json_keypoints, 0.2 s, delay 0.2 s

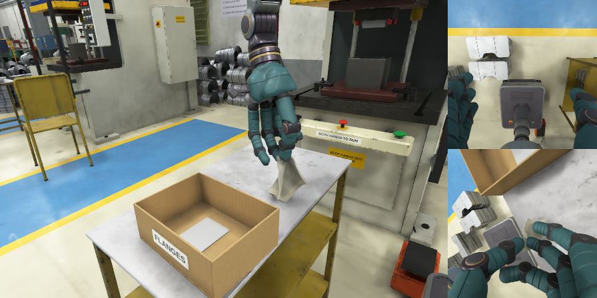R 207 -664 869, 21 36 -91, -45 -79 -42, 1, tips 0 -10 229, 37 33 235, 0 19 237, -37 -29 185. L 652 -5 1032, 0 0 -100, 0 -100 0, 202, tips 0 120 232, 37 -117 234, 0 -117 234, -37 -117 234. Camera 813 -346 1169, -70 -60 -39, -64 77 -4
{"right": {"points": [181.8, -708.0, 977.8, 211.5, -656.1, 873.2, 202.1, -672.7, 864.4], "thumb": [0.0, -10.3, 229.3], "index": [36.8, 33.1, 234.7], "middle": [0.0, 19.0, 236.6], "ring": [-36.8, -29.5, 185.0]}, "left": {"points": [652.4, -5.6, 1151.8, 652.2, -116.2, 1031.6, 652.3, 105.5, 1032.0], "thumb": [0.0, 119.6, 231.8], "index": [36.8, -116.9, 234.5], "middle": [0.0, -116.9, 234.5], "ring": [-36.8, -116.9, 234.5]}}

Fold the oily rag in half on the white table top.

{"right": {"points": [138.0, -741.7, 948.8, 166.7, -690.9, 843.5, 157.7, -706.7, 835.3], "thumb": [0.0, -3.9, 226.3], "index": [36.9, 32.8, 234.8], "middle": [0.0, 12.5, 234.6], "ring": [-36.9, -29.4, 185.3]}, "left": {"points": [652.4, -5.3, 1151.6, 652.3, -116.0, 1031.5, 652.3, 105.7, 1031.7]}}
